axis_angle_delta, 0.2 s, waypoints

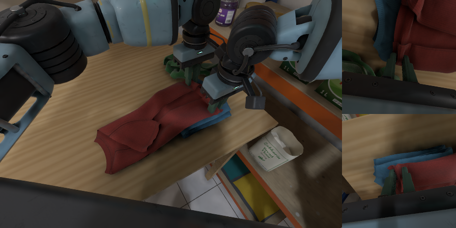R 487 -74 897, 7 5 -100, -61 79 0, 15. L 589 0 897, -5 -4 -100, -61 80 0, 15. Base. Head 9 54. Camera 206 11 1231, 58 9 -81, 15 -99 0

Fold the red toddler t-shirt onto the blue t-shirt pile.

right position: 0.3 -0.4 -0.5; rotation: -0.99 0.12 -0.07 0.2; gripper: 2.3
left position: 0.3 -0.4 -0.5; rotation: -0.99 -0.04 -0.09 0.2; gripper: 2.4
base: 0.0 0.0 0.0
